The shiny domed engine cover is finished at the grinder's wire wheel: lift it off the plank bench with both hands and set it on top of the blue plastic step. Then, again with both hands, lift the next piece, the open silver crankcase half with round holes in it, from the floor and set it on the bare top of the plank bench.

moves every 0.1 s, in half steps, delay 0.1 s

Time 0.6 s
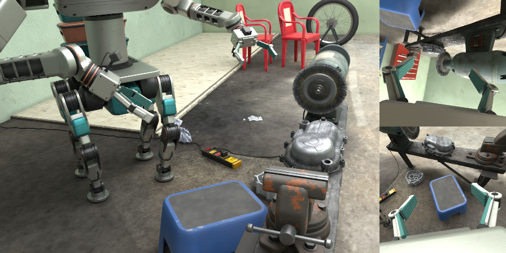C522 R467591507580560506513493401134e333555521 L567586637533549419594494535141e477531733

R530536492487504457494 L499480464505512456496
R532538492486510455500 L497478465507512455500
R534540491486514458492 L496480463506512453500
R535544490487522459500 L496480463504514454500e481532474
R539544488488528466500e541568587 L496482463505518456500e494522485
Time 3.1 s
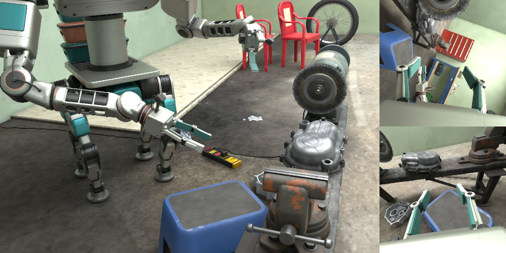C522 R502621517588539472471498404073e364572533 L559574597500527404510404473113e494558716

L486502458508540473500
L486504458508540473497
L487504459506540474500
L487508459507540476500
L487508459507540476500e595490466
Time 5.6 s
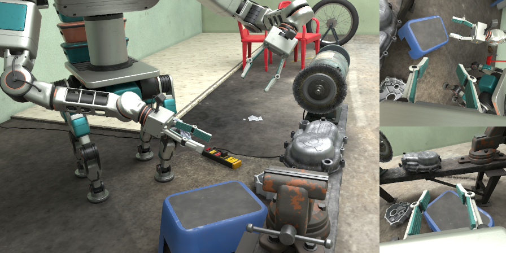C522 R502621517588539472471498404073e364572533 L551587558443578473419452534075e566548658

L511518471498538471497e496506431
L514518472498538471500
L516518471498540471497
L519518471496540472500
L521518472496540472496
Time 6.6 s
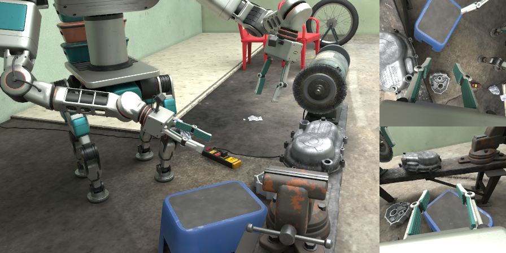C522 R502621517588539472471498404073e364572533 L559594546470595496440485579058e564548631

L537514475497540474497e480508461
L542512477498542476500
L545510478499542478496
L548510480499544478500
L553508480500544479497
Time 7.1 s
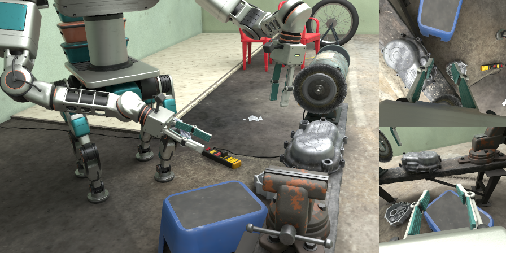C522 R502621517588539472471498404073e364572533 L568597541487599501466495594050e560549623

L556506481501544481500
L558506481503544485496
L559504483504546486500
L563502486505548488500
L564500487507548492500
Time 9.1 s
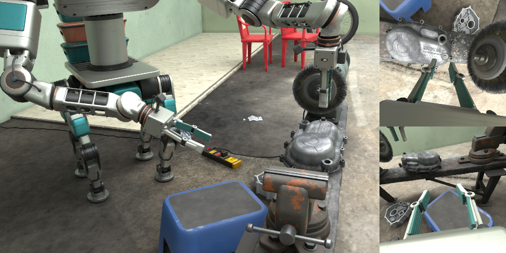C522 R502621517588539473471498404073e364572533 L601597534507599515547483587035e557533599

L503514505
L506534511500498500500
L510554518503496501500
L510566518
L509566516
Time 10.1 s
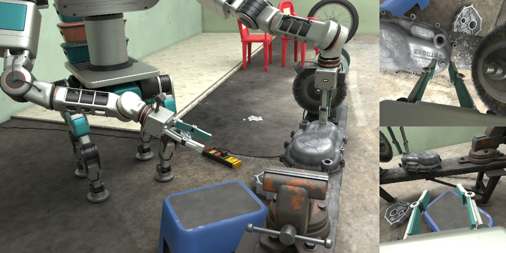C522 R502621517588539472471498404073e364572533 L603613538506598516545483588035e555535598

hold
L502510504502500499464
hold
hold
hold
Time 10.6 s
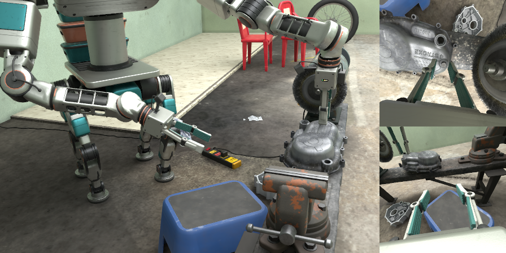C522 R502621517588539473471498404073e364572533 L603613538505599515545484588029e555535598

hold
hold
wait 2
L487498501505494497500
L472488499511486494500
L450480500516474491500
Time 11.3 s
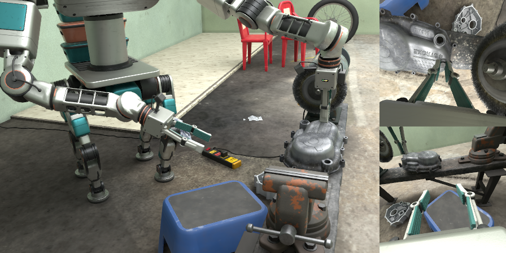C522 R502621517588539473471498404073e364572533 L603613539506598517544482588013e555535598

L435474502517464493500
L425472505513456495500
L422480507510452497500
L419486506506452499500
L420488503504452500500
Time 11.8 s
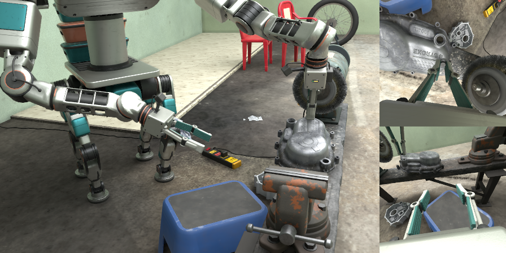C522 R503621516588539472471498404073e364572533 L591610540504596527520473594013e552540598

L419490499503452501500
L421492493501450502500
L420490487501450502500
L421490482501450502500
L421490477500452500500e498502501
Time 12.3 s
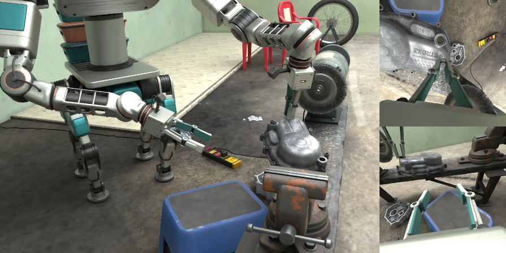C522 R503621516588539472471498404073e364572533 L574610540494596528486471595013e548547600

L424492474500452500500e505496502
L425492468500452500500
L428492465501450502500
L431492458499450503500
L434492454498452501500
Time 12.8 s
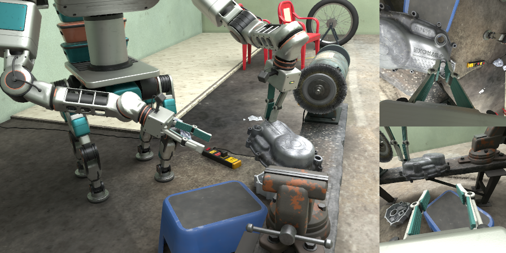C522 R503621517588539473471498404073e364572533 L558609534485596525453471583013e547548600

L436494451498452501500
L437496448500452500500
L442496445500452500500
R503502501 L446496443500452500500
R513508502 L453494444498456501500
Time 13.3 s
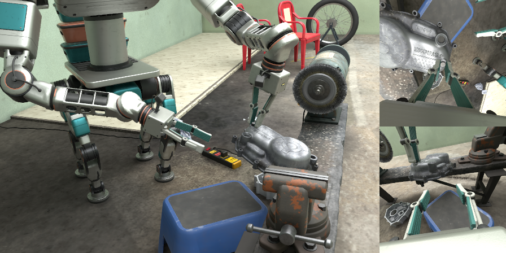C522 R503621516588539472471498404073e364572533 L544609524477596518427471561013e542548595

R526514502 L459494447498458501500
R533518502500502500500 L468494454498464501500
R535520501 L473494460498470501500
R529518502 L480494468500476500500
R524512503500502500500 L485494476500482500500
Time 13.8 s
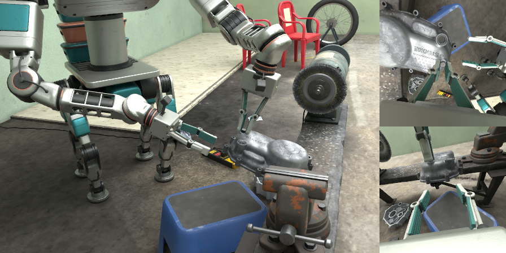C522 R507624517588539472470498405073e369573535 L535609513473596510412471537013e537546590

R514508501 L492494486
hold
hold
hold
R516508496
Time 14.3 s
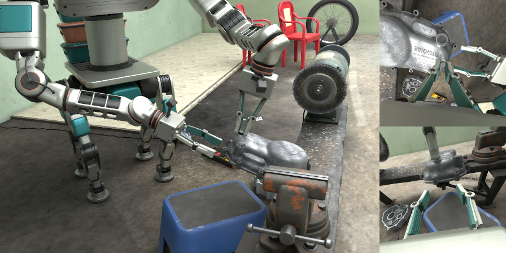C522 R511626517587539471469498405073e373574537 L533609510472596508409471530013e536546588

R533518489502502499500
R550524484504502498500
R554528482504502498500
R549526482504502498500
R544524485
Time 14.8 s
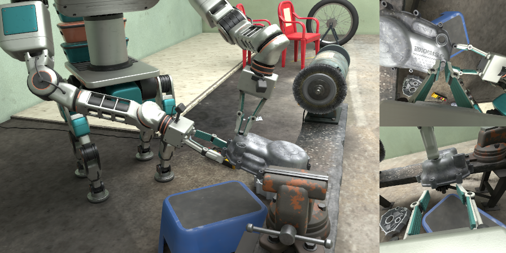C522 R519630514588539471469500405073e381575541 L533609510472596508409471530013e536546588

R533518489502502499500
R524514494502502499500
R513508495
hold
hold
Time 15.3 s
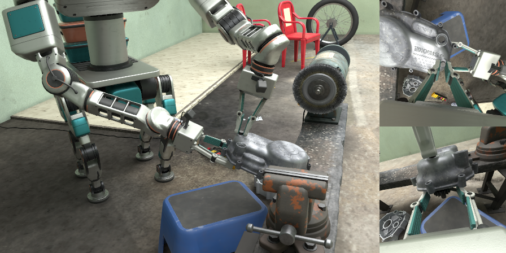C522 R525633512588538471468502405073e391575546 L533609510472596508409471530013e536546588

R500498500500500500460
R500498500500500500460
R500500500500500500460
R500500500500500500460
R500500500500500500490
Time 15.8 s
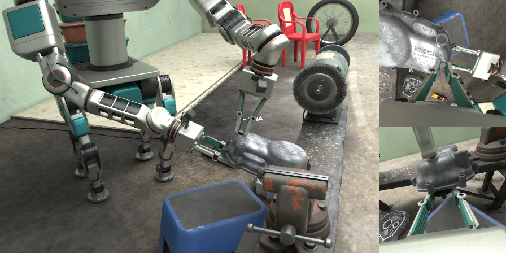C522 R525633512588538471468502405044e392574546 L533609510472596508409471530013e536546588

R498500501500500500490
R498500501500500500490 L500494500
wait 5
Re500494488
Re501488477
Re502484467
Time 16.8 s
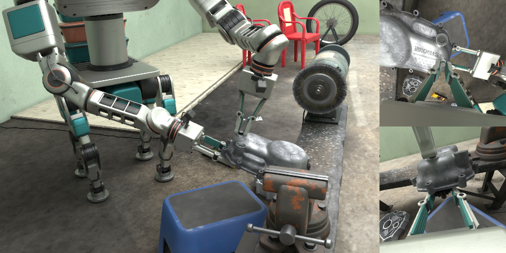C522 R525633512588538471468502405045e392574547 L533609510472596508409471530013e536546588

R500500500e503482464
Re505478463
Re508474461
R499492498499500498500e505476463 L497488499
R497480499498498496500 L489474501498498496500
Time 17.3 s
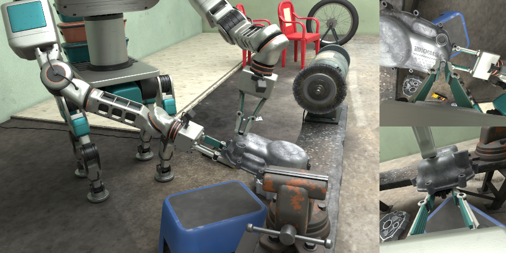C522 R525633512588538470467502406045e393571540 L533609510472596508409471530013e536546588

R487468501496498493500 L473460506497498495500
R467460502494498489500 L451450511495498491500
R442466507493498488500 L424456515495498491500
R415486512494496490500 L399476519496498493500
R400506517495494491500 L383496524495496496500e472546524
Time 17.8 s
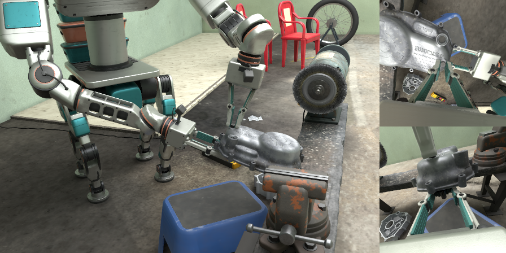C522 R518628513590532471469501405045e385570535 L525603512478598505407478529013e537549592

R393524518496494493500e397520511 L377514525495496496500
R400542517496494493500e415516515 L383534524495496496500
R413564512496496493500e447506507 L395554521497496495500
R428584510497496495500 L412574519498496496500
R447598507495496496500 L430590514498498496500
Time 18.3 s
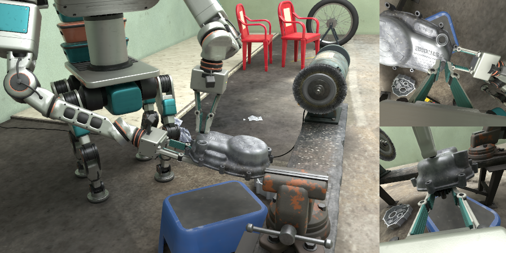C522 R496636517593525473472501404045e364574537 L502610517484599501405484525013e529560597

R461604503496496497500 L444594510499498498500
R473600501497496499500 L458590507
R482592501 L467584507498498501500
R488582500500498504500 L477574504500500504500
R494570501501498506500 L483562502500500504500
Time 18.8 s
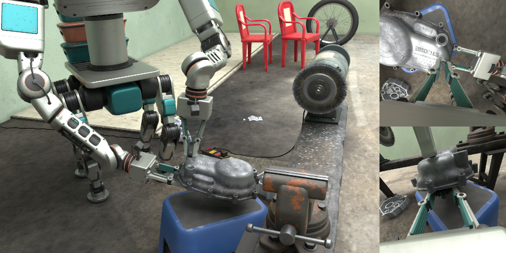C522 R487656518594522476475500403045e372576540 L493631518486599499404487523013e520567601

R496556500501500506500 L488550502501500506500
R498544501501500506500 L492538502501500506500
R498532501 L494528501
R500522500500502504500 L496516500
L496504500
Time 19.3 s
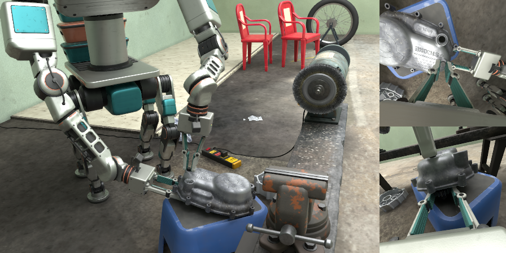C522 R485667518594526477476500403045e383577547 L492642518482598500404483523013e518568601

R502506499499502503500
hold
R504502498 L500498500500500504500
hold
hold
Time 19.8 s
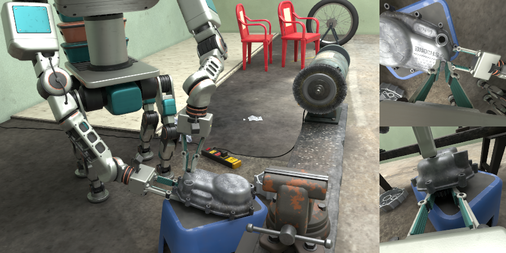C522 R485668519594526477476501403045e385577548 L492643518483598500404483523013e517568601

hold
L500494500500500500500
hold
hold
hold
L500494500
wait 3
R504502498499502503527 L500500500500500500522
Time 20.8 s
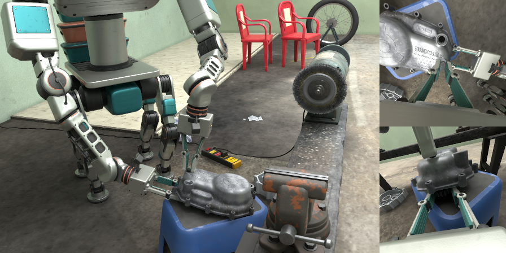C522 R485668519594526477476500403045e384577548 L492643518482598500404483523013e517568601

hold
hold
R502502499500500500500
hold
hold
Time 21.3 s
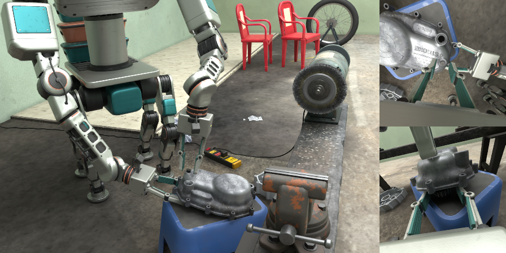C522 R486668518593527476475500403072e385577548 L491643518482598500404483523035e517568601

hold
hold
R476496506 L504474500
R448494513 L510450501501500502500
R411488522498498501500 L526426513499498503500
R395480526496494500503 L542428530498494501500
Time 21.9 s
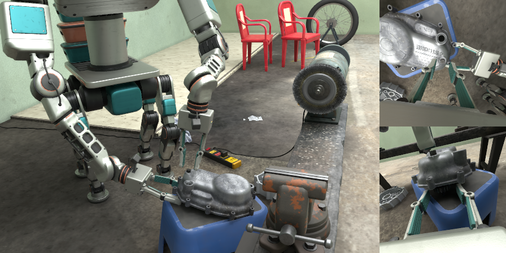C522 R481668520593527476475500403072e380578546 L492638519482598500404482523035e518568602

R395470529489484501500 L559468557496488502500
R407460526481474503505 L565518576496484502500
R428456524476466506500 L571558591496480502500
R444456522474462507500 L571572596495480503500
R459464521473462508500 L571574596494478501500
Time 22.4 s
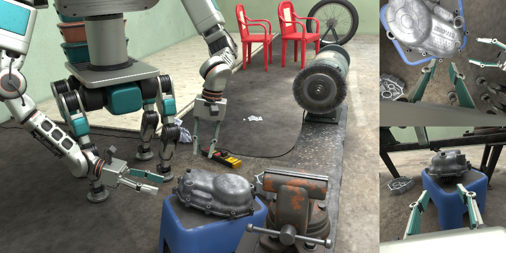C522 R461661525595529487490489401077e353573536 L505637532481598495403482514035e528572616

R468472520472462511504 L573574595493480499497
R475482521473464513500 L572576593494478497500
R480486518471464514500 L572574593494478497500
R482492521471464514500 L572576593493478495500
R486496524470466516503 L572576593494478494500
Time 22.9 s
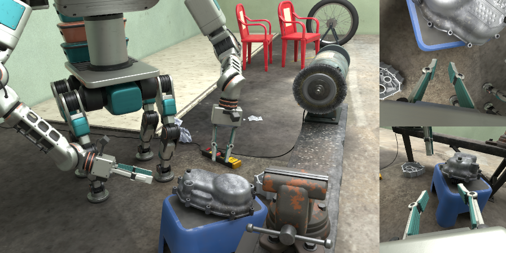C522 R455656530593536505517469407081e346564525 L520653552483598487401483499032e534576641

R487500526470466516500 L573576590493478492500
R490502528470468516500 L573574590492476490500
R491504530470468516500 L572576593492476490500
R490506535470468516504 L572576593491474489497
R487506539468468517500 L574576592491474489497
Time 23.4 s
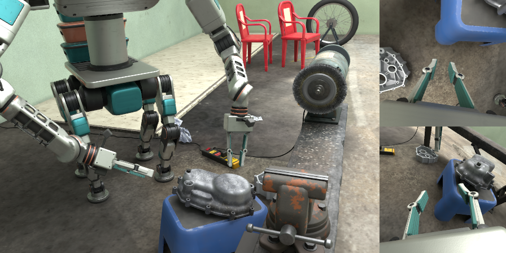C522 R452656535585550517543453423087e345557518 L536669572491598480402488483032e536575661

R487508546468468517500 L572576593491472489500
R484506550468468516500 L572574593493470488497
R483506555469470515504 L569574592492468486500
R481504556470472512500 L565572588492468486500
R479504557472474511500 L559566582493468488500
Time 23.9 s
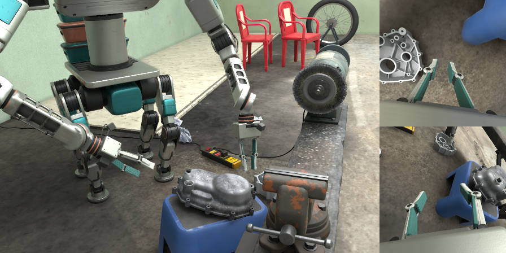C522 R449658546574564522564444447092e343556518 L551685591504597474407494463029e533573674

R479502553474478507500e459528546 L552556569494472489500
R480500546478482505500e459528550 L544546558496474489500
R480500538483486502500e462524546 L532538546497480490500
R486498528488490502500 L523528533498484492500
R492498518492494502500 L516516521
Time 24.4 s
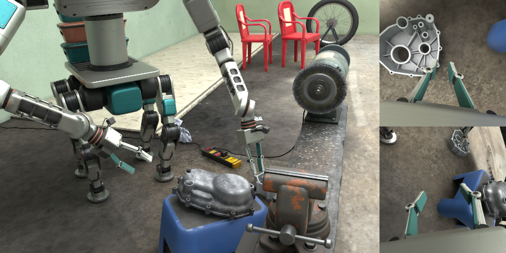C522 R444658556567571521573440468092e334562527 L561696605517595473416499446029e527575678

hold
L502502504
hold
hold
L506520494
L509540488
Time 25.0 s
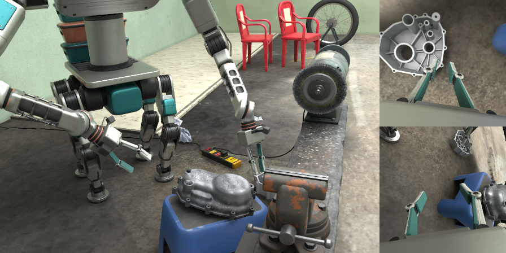C522 R444658557566572520574440471092e332563530 L562698607519594473417500444029e525575678

L513560482
L512566480
L513562482
L512554484
L509540488
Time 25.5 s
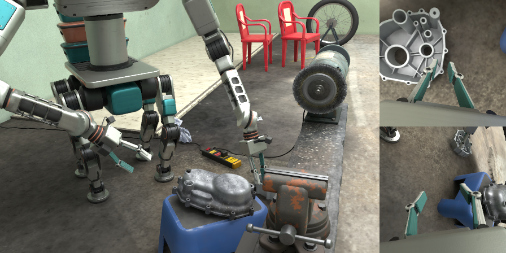C522 R444658557566572520574440470092e332563530 L564709604519594473417500444029e526579664

L507530492
hold
L504508498
L502502499
L502500499500500500470
